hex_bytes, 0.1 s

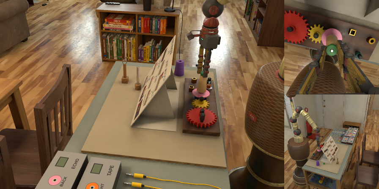R 276 560 1082, 0 100 0, -13 0 99, 28. Base. Camera 751, 0 53 85, 100 0 0

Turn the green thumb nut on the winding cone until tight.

7FA8098088008057EFB05800800800
